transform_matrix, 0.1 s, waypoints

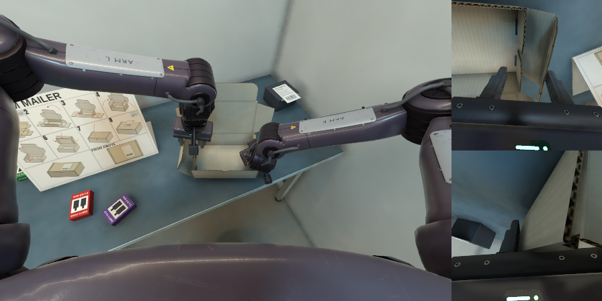R 526 -113 837, 69 -6 -72, -28 89 -35, 22. L 489 115 918, 17 21 -96, 0 98 21, 60. Base. Head 0 56. Camera 121 -1 1420, 56 0 -83, 0 -100 0
right matrix: -0.666 -0.284 0.690 0.526 -0.443 0.894 -0.060 -0.113 -0.600 -0.346 -0.721 0.837; gripper: 0.022
left matrix: -0.985 0.002 0.175 0.489 0.038 0.978 0.207 0.115 -0.170 0.210 -0.963 0.918; gripper: 0.060
base: 0.000 0.000 0.000
head: -0.001 0.979

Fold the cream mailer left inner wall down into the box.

right matrix: -0.650 -0.283 0.705 0.527 -0.458 0.886 -0.066 -0.112 -0.606 -0.366 -0.706 0.823; gripper: 0.017
left matrix: -0.983 0.001 0.182 0.490 0.023 0.992 0.121 0.136 -0.181 0.123 -0.976 0.928
base: 0.000 0.000 -0.001
head: -0.006 0.979
